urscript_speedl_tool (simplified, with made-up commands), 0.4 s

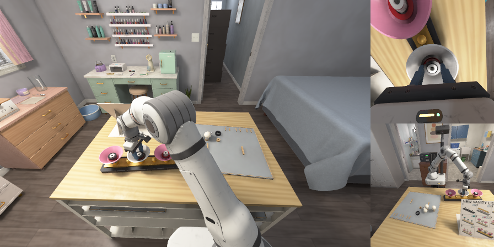R -252 598 476, 1 100 0, -28 0 -96, 41. Base. Camera 1514, 0 63 78, 100 0 0

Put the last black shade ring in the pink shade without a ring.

speedl(in_tool([0.000, 0.001, -0.008, -0.01, 0.00, 0.00]), a=5)
rq_move(126)
set_base([0.000, 0.000, 0.000])
